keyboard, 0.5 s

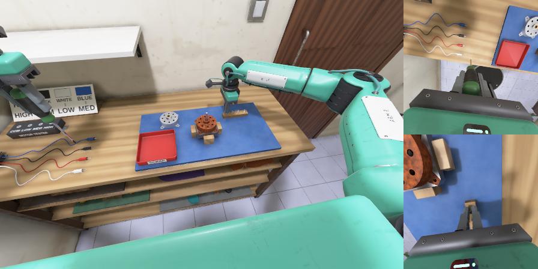R 121 483 563, 0 100 0, -18 0 98, 8. L -418 243 293, 0 100 0, 99 0 16, 29. Base. Head -10 50. Camera 545, 0 77 64, 100 0 0

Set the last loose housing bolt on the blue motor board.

R> f8 x8 L> x29
